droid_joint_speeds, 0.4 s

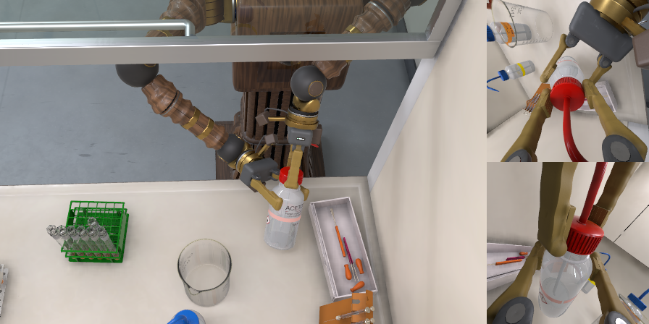R joints 112 30 41 111 -47 63 -55, 578 -54 148, 77 60 23, 46 -77 45, 70. L joints 144 -3 47 88 -61 -42 157, 543 -50 186, 57 -13 -81, -81 10 -58, 49. Torso joints 344. Camera 1100 -200 1227, -49 4 -87, 4 100 2

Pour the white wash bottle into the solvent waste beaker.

[0.00, 0.00, 0.00, 0.00, 0.00, 0.00, 0.00, 0.39, 0.00, 0.00, 0.00, 0.00, 0.00, 0.00, 0.00, 0.60, 0.000]
